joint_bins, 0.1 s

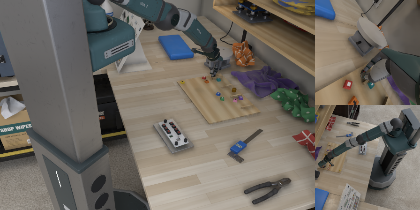R joints 6 110 19 14 0, 773 -64 26, 0 0 -100, 99 -11 0, 1, tips 15 35 124, 16 57 126, 6 44 66. Torso joints 860. Base. Camera -430 -616 761, 64 49 -59, 62 -79 2

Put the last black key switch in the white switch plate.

129 115 151 118 128 0 128 128 128 128 128 128 128 128 127 128 128 128 128
